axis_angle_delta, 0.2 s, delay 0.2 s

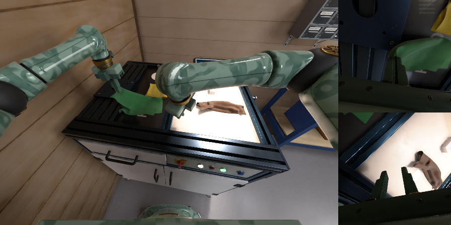R 470 -60 996, 39 -22 -89, 72 -53 45, 30. L 607 249 989, 0 -8 -100, -16 -98 8, 2. Base. Head 0 49. Camera 162 0 1327, 66 0 -75, 0 -100 0

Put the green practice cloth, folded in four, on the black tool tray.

right position: 0.5 2.4 -0.7; rotation: 0.23 0.44 -0.87 15.4; gripper: 3.3
left position: 0.0 0.0 0.0; rotation: -0.84 0.34 0.43 0.1; gripper: 0.0
base: 0.0 0.0 0.0
head: 0.1 0.0
